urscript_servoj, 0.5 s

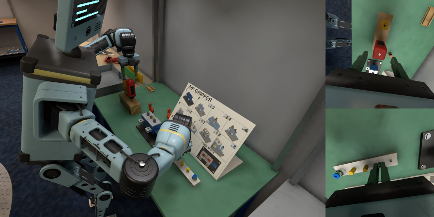R joints 93 63 -83 109 -100 85 -146, 450 -331 898, -1 1 -100, -22 98 1, 8. L joints 122 43 -77 127 109 -101 9, 347 160 1107, -1 0 -100, 98 21 -1, 66. Torso joints 453. Base. Camera 165 -822 1578, 31 75 -58, 93 -36 3
servoj([1.6295, 1.0944, -1.4451, 1.9052, -1.7390, 1.4760, -2.5553]) # right
rq_move(236) # right
servoj([2.1268, 0.7501, -1.3460, 2.2250, 1.9087, -1.7635, 0.1636]) # left
rq_move(102) # left
set_torso([0.453])
set_base([0.000, 0.000, 0.0000])

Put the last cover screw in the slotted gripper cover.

servoj([1.7495, 1.0021, -1.3599, 2.0429, -1.6240, 1.6605, -2.3360]) # right
rq_move(255) # right
